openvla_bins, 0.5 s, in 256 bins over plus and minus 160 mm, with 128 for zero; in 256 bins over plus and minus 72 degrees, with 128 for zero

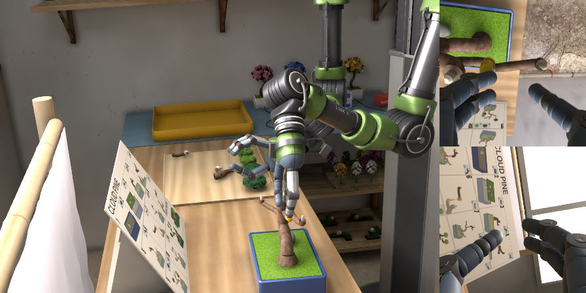R 38 30 1318, -95 8 -31, 0 -96 -27, 22, tips 0 -20 145, 12 19 147, -12 19 147. L 138 119 1102, -2 96 29, 7 29 -96, 35, tips 0 27 145, 12 -26 146, -12 -26 146. Base. Camera 734, -6 -94 -34

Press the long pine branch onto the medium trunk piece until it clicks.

128 128 129 128 128 128 44 128 128 128 128 128 128 128 128 128 132 146 136 128 128 128 72 128 128 128 128 128 128 128 128 128 128 128 128
